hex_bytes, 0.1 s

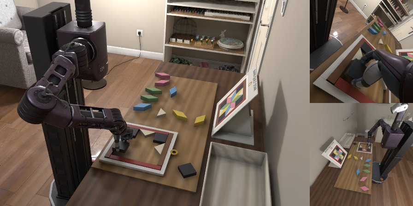R -113 761 867, -1 99 -10, 28 10 96, 52, tips 12 7 104, 20 72 105, 5 72 105, -8 34 51, -18 33 47. Base. Camera 824, 2 54 84, 100 -3 0

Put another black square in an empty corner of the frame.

7F67ED8138008008008A4800800800800800800800800800800800800800800800800800800
